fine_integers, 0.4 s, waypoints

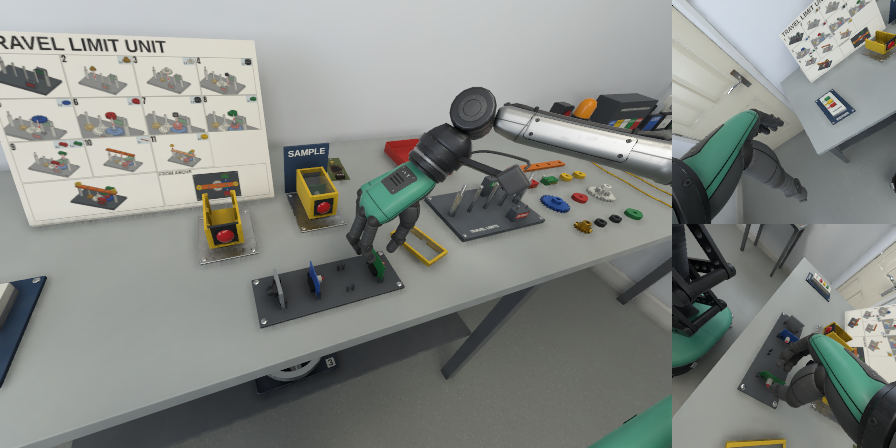R 450 -235 65, 0 -5 -100, 0 100 -5, 24, tips 15 27 125, 24 66 126, 6 67 126, -10 40 66, -21 39 59. L 286 443 316, 0 0 -100, -100 0 0, 96, tips 15 12 123, 21 -106 124, 4 -106 125, -13 -107 122, -28 -104 102. Base. Head -21 28. Camera 197 -33 389, 67 -32 -67, -35 -93 9
44953,-23456,6483,14,-31392,818,2445,1499,2701,12467,2380,6619,12554,596,6671,12574,-977,4047,6607,-2111,3865,5930,28647,44326,31636,-22207,22214,17,9600,1504,1201,12308,2112,-10567,12423,402,-10621,12530,-1256,-10690,12154,-2816,-10437,10222,0,0,0,-3698,4965

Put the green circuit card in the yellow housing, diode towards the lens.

44953,-23456,4883,2,-31376,843,1120,1504,3403,12470,2384,5916,12563,595,5957,12581,-982,4076,6587,-2086,3856,5925,28684,44336,31623,-22204,22215,17,9600,1504,1201,12308,2112,-10567,12423,402,-10621,12529,-1256,-10690,12154,-2815,-10437,10222,41,19,10,-3679,4964
